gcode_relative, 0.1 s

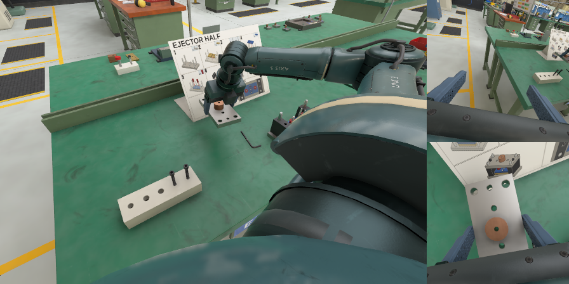R 457 -465 114, 35 -13 -93, -36 -93 0, 84. L 279 389 265, 79 -53 -32, -56 -83 0, 110. Base. Head -46 45. Camera 87 -59 498, 49 -50 -71, -72 -70 0

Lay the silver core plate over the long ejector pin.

T1 G91 G1 X-5.6 Y-10.1 Z1.1 A0.1 B0.2 C-4.0 S73.9
